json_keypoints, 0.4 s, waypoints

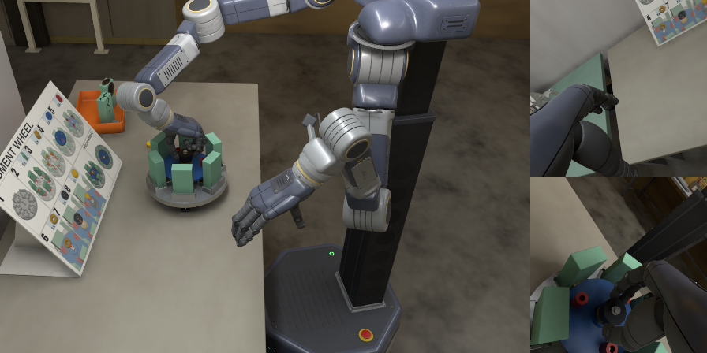R 455 -20 131, 0 -1 -100, -95 -30 0, 33, tips 15 21 125, 24 69 126, 6 69 126, -10 40 66, -21 39 60. L 340 420 274, 0 0 -100, -100 0 0, 96, tips 15 12 123, 21 -106 124, 4 -106 125, -13 -107 122, -28 -104 102. Base. Camera 527 1099 987, -19 -74 -64, -98 22 4
{"right": {"points": [455.1, -19.1, 250.8, 480.4, -11.6, 130.7, 429.7, -27.8, 130.9], "thumb": [14.8, 20.7, 124.6], "index": [23.7, 69.2, 126.2], "middle": [6.3, 68.8, 126.3], "ring": [-10.0, 40.1, 65.8], "little": [-21.2, 38.8, 59.6]}, "left": {"points": [340.1, 420.5, 394.2, 282.4, 420.2, 274.0, 398.4, 420.2, 274.3], "thumb": [15.0, 12.0, 123.1], "index": [21.1, -105.7, 124.2], "middle": [4.0, -106.2, 125.3], "ring": [-12.6, -106.9, 121.5], "little": [-28.2, -104.4, 102.2]}, "base": [0.0, 0.0, 0.000]}

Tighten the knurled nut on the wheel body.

{"right": {"points": [454.6, -19.0, 250.8, 472.1, -21.8, 130.8, 437.6, -16.6, 130.7], "thumb": [16.9, 43.8, 118.6], "index": [22.8, 57.9, 122.9], "middle": [6.3, 58.7, 122.0], "ring": [-10.0, 40.1, 61.0], "little": [-20.2, 39.3, 55.6]}, "left": {"points": [341.1, 419.8, 394.1, 282.9, 419.9, 274.2, 398.9, 419.9, 274.0]}, "base": [0.3, -0.2, 0.000]}
